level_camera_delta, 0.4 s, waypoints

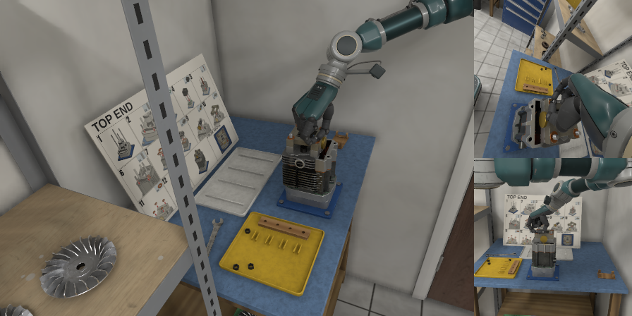R 143 443 683, -2 100 -4, -77 -4 -63, 1, tips 18 35 105, 19 58 107, 7 44 64, -10 41 57, -21 41 52. Base. Camera 1443, -6 57 82, 99 10 0

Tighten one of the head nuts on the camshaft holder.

R500500503501557500499t501503498i501493496m500501499r499501499l500500500 B500500500
